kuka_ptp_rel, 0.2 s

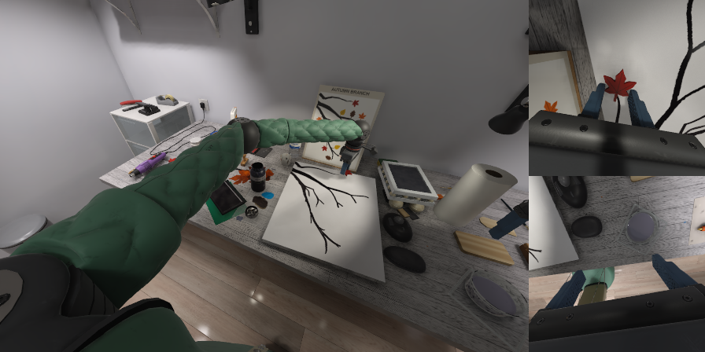R joints 126 83 -117 133 98 -93 50, 523 -424 1040, 0 0 -100, 0 -100 0, 110. L joints 82 9 -93 62 85 -82 -56, 937 -93 822, 0 0 -100, -94 34 0, 39. Torso joints 628. Base. Head 21 41. Camera 142 24 1396, 70 27 -66, 35 -93 -1

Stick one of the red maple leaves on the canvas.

L: PTP_REL {A1 -0.81, A2 -0.26, A3 -0.09, A4 -0.58, A5 -0.55, A6 0.57, A7 -0.23}
L: GRIP(28.6)
